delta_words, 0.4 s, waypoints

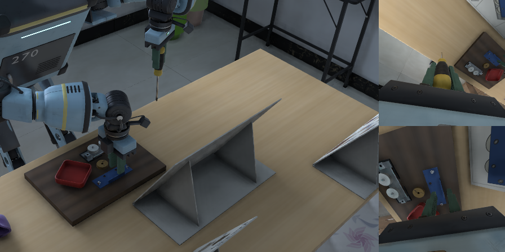R -123 1043 1087, -1 100 -1, 70 0 -71, 25. L -24 872 1383, 0 100 -1, -40 -1 -92, 29. Base. Camera 1895, 5 63 78, 100 -8 0

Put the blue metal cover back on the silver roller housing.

R down 33 L up 1 close 29 B500500500
